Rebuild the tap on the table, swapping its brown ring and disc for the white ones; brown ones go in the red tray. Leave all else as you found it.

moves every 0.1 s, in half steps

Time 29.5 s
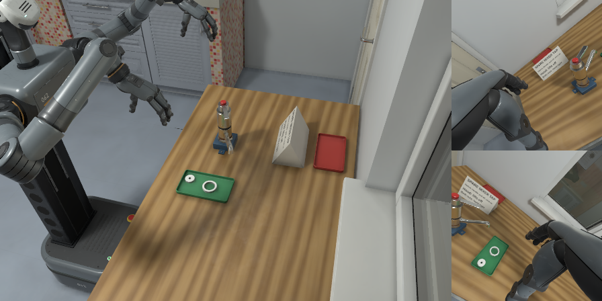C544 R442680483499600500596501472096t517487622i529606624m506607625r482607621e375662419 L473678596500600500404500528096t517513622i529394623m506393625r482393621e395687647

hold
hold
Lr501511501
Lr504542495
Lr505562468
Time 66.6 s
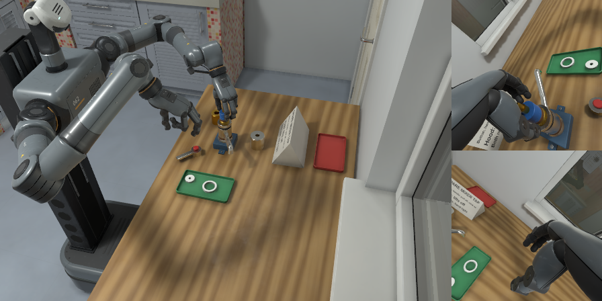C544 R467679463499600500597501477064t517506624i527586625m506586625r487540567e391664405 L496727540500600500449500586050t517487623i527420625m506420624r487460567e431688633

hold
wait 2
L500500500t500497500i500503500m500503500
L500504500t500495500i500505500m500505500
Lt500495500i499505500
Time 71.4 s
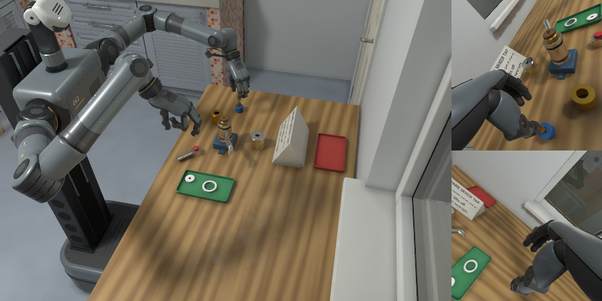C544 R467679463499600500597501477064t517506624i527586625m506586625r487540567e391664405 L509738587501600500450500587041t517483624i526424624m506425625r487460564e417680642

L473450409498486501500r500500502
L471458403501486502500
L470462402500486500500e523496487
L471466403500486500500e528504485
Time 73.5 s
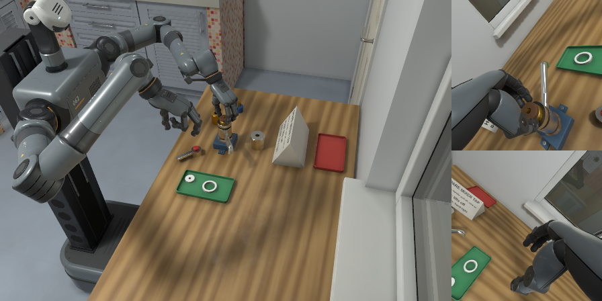C544 R467679463499600500597501477064t517506624i527586625m506586625r487540567e391664405 L496732540500600500430500571031t517478624i526430625m506430625r487460566e430689634

L500498500t500501500i500501500m500505500
L500488500t500494499i500501499m500501499
L498474501t501487498i500503499m500502499r500500498
L498466501500498500500t501486497i500504499m500503498r500500497
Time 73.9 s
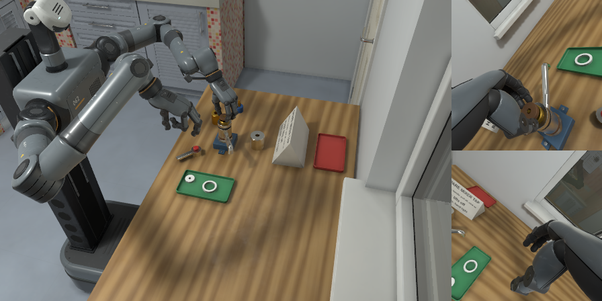C544 R467679463499600500597501477064t517506624i527586625m506586625r487540567e391664405 L496730540500600500430500571029t517478624i526431624m506432625r487460566e430688634

L500462504500494500500i500505499m500505498r500500497
L505460524500488500500i499507499m500506498r500500497
L509464549500482500500r500500497
L514478577500478500500m500507498r500500497
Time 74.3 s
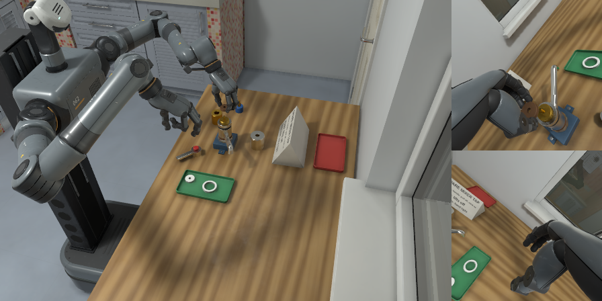C544 R467679463499600500597501477064t517506624i527586625m506586625r487540567e391664405 L496722543500600500425500567027t517476623i526431625m506432624r487460562e428683636

L517490598500478500500
L519502608501476502500t501488497r500499497
L522508609501476502500t501487497
L524510608500476500500r500499498
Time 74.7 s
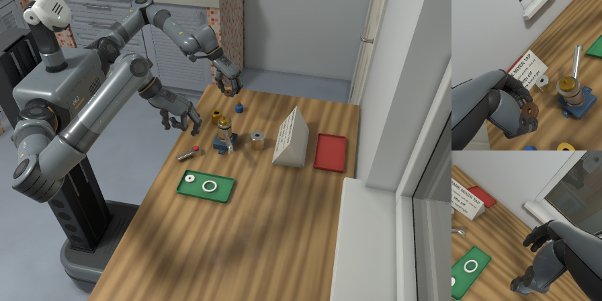C544 R467679463499600500597501477064t517506624i527586625m506586625r487540567e391664405 L500721568500600500414500550027t517476623i525431625m506432624r487459558e414670643

L521508607502474499500r500499498
L520508610502474499500
L520510610500472500500
L523510611500472500500
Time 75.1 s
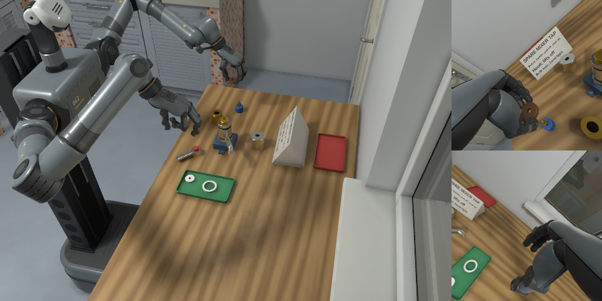C544 R467679463499600500597501477064t517506624i527586625m506586625r487540567e391664405 L505723591500600500405500533027t517476623i525431625m506432624r487458556e404656642

L522510609500472500500
L520510610500470500500
L520508610502470499500
L522508609502472499500
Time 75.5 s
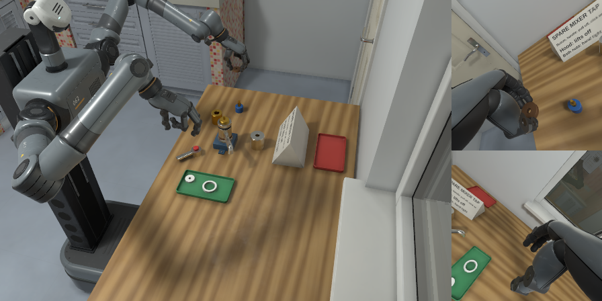C544 R467679463499600500597501477064t517506624i527586625m506586625r487540567e391664405 L509724612500600499401500514027t517476623i525431625m506432624r487458556e401650641

L522510609500472500500
L522510609500470500500
L522508609502470499500
L520510610503472501500
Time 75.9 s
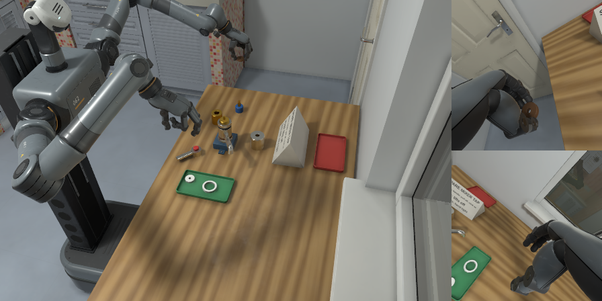C544 R467679463499600500597501477064t517506624i527586625m506586625r487540567e391664405 L514727639500600500401500490027t517476623i525431625m506432624r487458556e402653642

L519510608500474500500
L521510607500474500500
L522508609502474499500
L522508609502474499500
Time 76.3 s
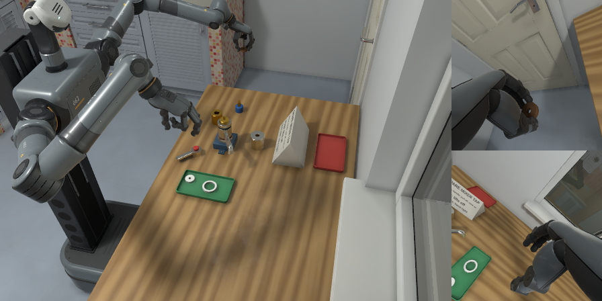C544 R467679463499600500597501477064t517506624i527586625m506586625r487540567e391664405 L518729663500600500405500470027t517476623i525431625m506432624r487458556e406663644

L522508604502476499500
L518508591502478499500e538548496
L516504572502478499500e538538491
L511500552502478499500
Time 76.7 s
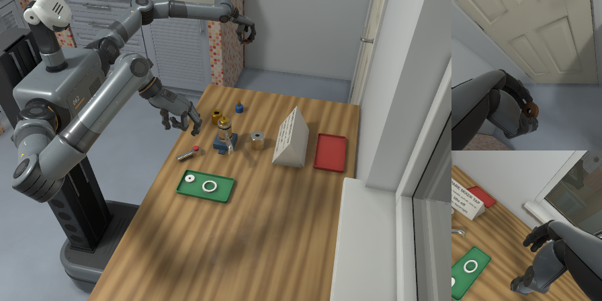C544 R467679463499600500597501477064t517506624i527586625m506586625r487540567e391663405 L521731683500600500411500454027t517476623i525431625m506432624r487458556e414674643

L508502536502478499500
L505500520
L503500505502496499500
hold
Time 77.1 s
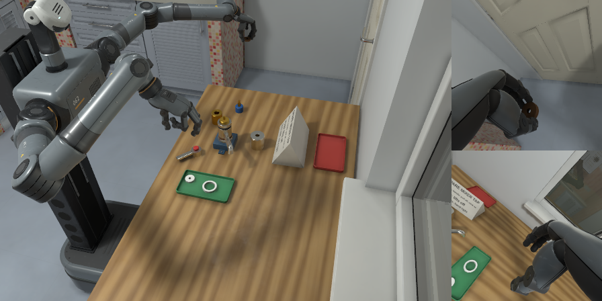C544 R467679463499600500597501477064t517506624i527586625m506586625r487540567e391664405 L522731688500600500416500445027t517476623i525431625m506432624r487458556e417677642

hold
hold
hold
B500500497
B501500490
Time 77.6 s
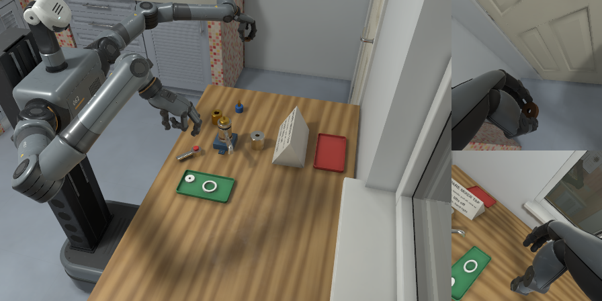C544 R467679463499600500597501477064t517506624i527586625m506586625r487540567e391664405 L522731688500600501416500445027t517476623i525431625m506432624r487458556e417677642

B501500477
L503498497 B502500464
R499500494 L502498495 B502500453
L502498495 B503500444
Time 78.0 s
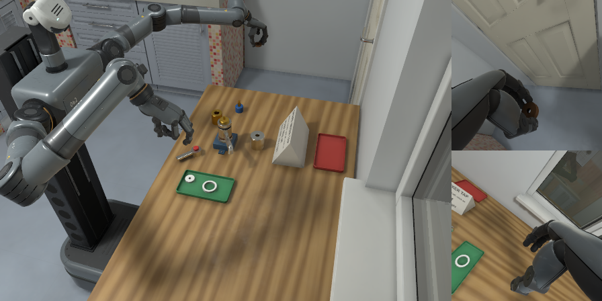C544 R461679452499600500595501468064t517506624i527586625m506586625r487540567e380664402 L538731671500600500411500454027t517476623i525431625m506432624r487458556e429677635

L500498496 B503500437
R497500499 B503500430
B503500426
L499498498 B504500422
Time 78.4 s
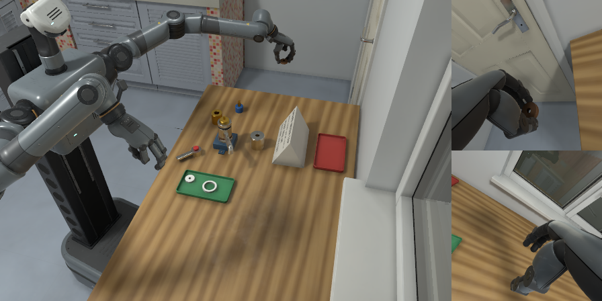C544 R445679431499600500586501449064t517506624i527586625m506586625r487540567e355664398 L564731630500600500404500472027t517476623i525431625m506432624r487458556e450677617

B504500421
L501500497 B504500421
L500500500 B504500424
B504500428
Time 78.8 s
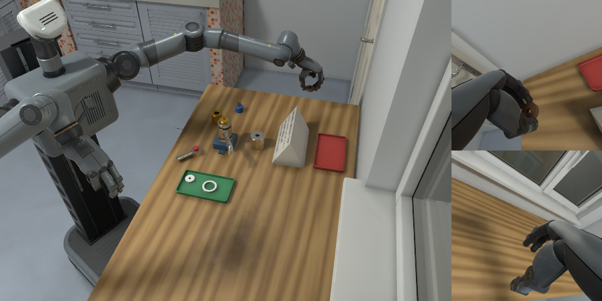C544 R421679412499600500572501431064t517506624i527586625m506586625r487540567e326664401 L584731576500600500400500496027t517476623i525431625m506432624r487458556e470678591

B503500434
B503500442
L499500503 B503500452
L500500504 B502500463
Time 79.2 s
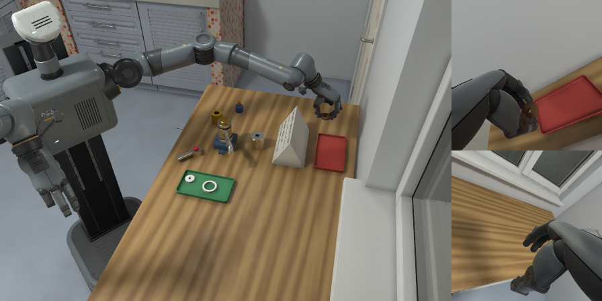C544 R400679401499600501558501419064t517506624i527586625m506586625r487540567e305664407 L590731534500600501401500514027t517476623i525431625m506432624r487458556e480678569

L500500504498500501500 B501500473
R502498504 B501500485
R503498503 L501498506
Lt500488498i500508498r500499500
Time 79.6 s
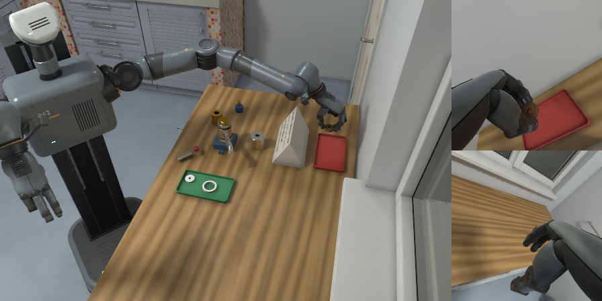C544 R394679398499600501554501416064t517506624i527586625m506586625r487540567e299664410 L590731522500600500402500519027t517476623i525431625m506432624r487458556e483677562

hold
hold
R498500501
hold
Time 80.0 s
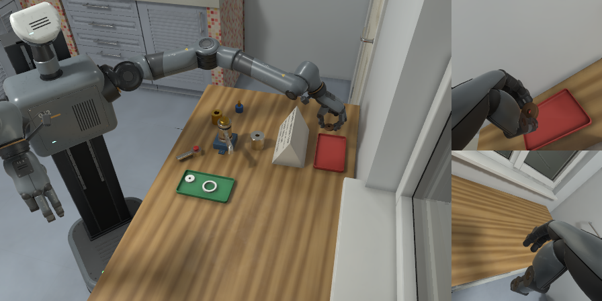C544 R394679399499600501554501416064t517506624i527586625m506586625r487540567e299664409 L590731523500600500402500519027t516476624i525432625m506433624r486457556e483677562

hold
L504514505498484496500
L510532511499468494500
L517554517500460491500t502486497i500506498
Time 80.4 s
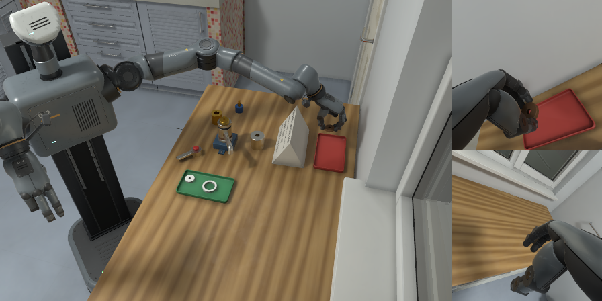C544 R394679399499600501554501416064t517506624i527586625m506586625r487540567e299664409 L591734524502600499400502507027t516476624i525432625m506433624r486457556e483679562

L522572523501458488500
L525588526501458488500
L524590524502460490500
L516578515501472493500
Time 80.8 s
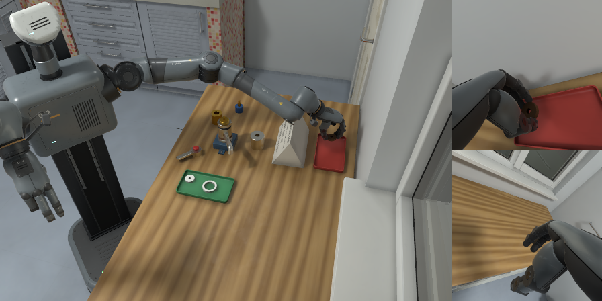C544 R394679399499600501554501416064t517506624i527586625m506586625r487540567e299664409 L596751529510600502403510477027t516476624i525432624m506433624r486457556e484690556

L507560506502484495500
L501538502501492497500
L500522500
hold
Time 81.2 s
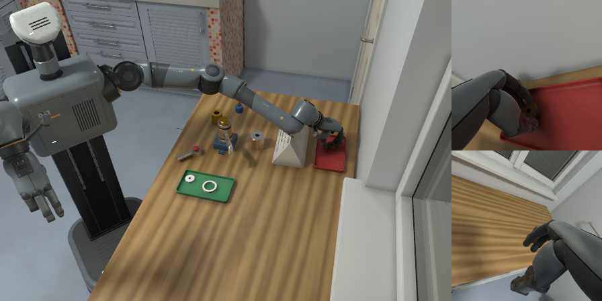C544 R394679399499600501554501416064t517506624i527586625m506586625r487540567e299664409 L597761530512599504406512469027t516476624i525432624m506433624r486457556e484697551

hold
L500502500
hold
Lt502490498i500505499m500505498
Lt500497500i500502500m500502500
L500500500t500501500i500499500m500499500
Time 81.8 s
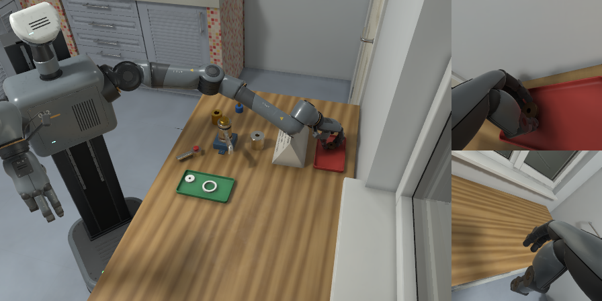C544 R394679399499600501554501416064t517506624i527586625m506586625r487540567e299664409 L597761530512599504405512470028t517476624i525431624m506432625r486457556e484697551

L500498500t500501500i500499500m500499500
L500494500t500502500i500498500m500498500
L500480500t500502500i500498500m500498500
L500462500500502500500t500506500i501495500m500494500r500501502
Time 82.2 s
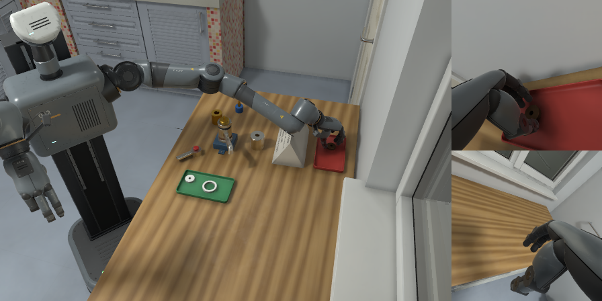C544 R395679399499600501554501416064t517506624i527586625m506586625r487540567e299664409 L597758530511599504405512470033t516479624i526429624m506429625r486457556e484696552

L494438496500510500500t500510500i501489500m500489500r500501505
L486420493500520500500t500511500i501488500m500488500r500502506
L472410482499526503500t500507500i501492500r500502506e490424555
L455410470499526503500r500501505
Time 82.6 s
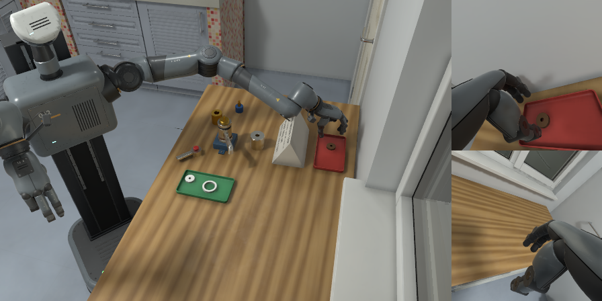C544 R395679399499600501554501416064t517506624i527586625m506586625r487540567e299664409 L594744528511599502402512482056t516490624i527417625m506417625r487460563e483684561

L440420457499528503500
L427434448499530503500r500500502
L420448442499530503500
L415460440502530504500
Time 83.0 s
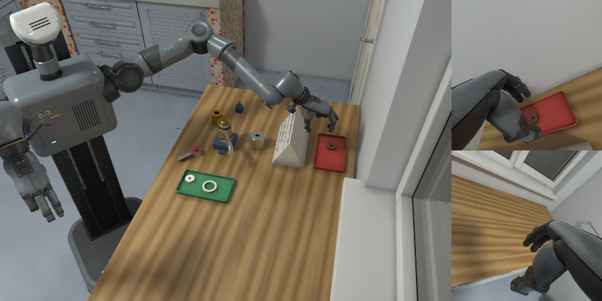C544 R394679399499600501554501416064t517506624i527586625m506586625r487540567e300664409 L580729517511599500401511503058t516491624i527416625m506416625r487460566e477666570

L412470439502530504500
L411476437500532504500
L411480437500534504500
L411484437500534504500
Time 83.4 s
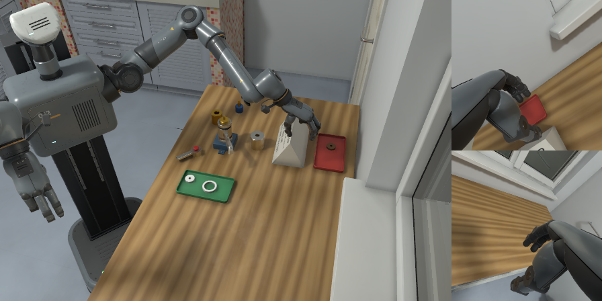C544 R394679399499600501554501416064t517506624i527586625m506586625r487540567e300664409 L559723501509600498405509529058t516491624i527416625m506416625r487460566e471653572

L411488436499534503500
L412492435499534503500
L412494435500536504500
L411496436500536504500
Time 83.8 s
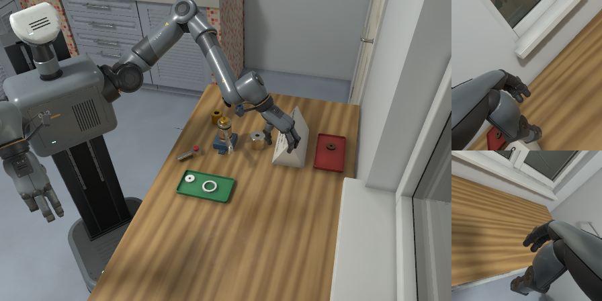C544 R394679399499600501554501416064t517506624i527586625m506586625r487540567e299664409 L542721489506600497414507550058t516491624i527416625m506416625r487460566e467647573

L411496436501536502500
L411498436501536502500
L411500436502536504500
L411500436502534504500
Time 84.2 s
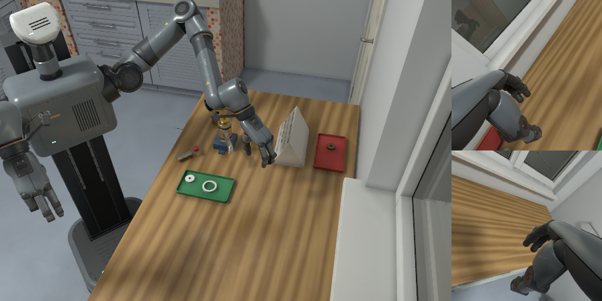C544 R394679399499600501554501416064t517506624i527586625m506586625r487540567e299664409 L520721473504600497432505574058t516491624i527416625m506416625r487460566e467647573

L411500436501534502500
L412500435501534502500
L411500436501534502500
L411500436501532502500
